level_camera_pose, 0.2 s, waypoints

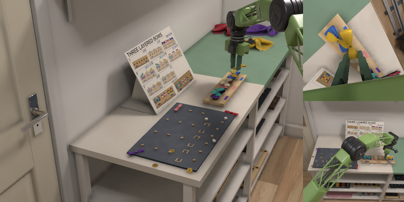R 376 818 1936, 0 100 -1, 63 -1 -78, 24. Base. Camera 910, -1 45 89, 100 3 0
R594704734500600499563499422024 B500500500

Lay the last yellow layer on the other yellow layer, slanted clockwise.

R595706736499600500562500422000
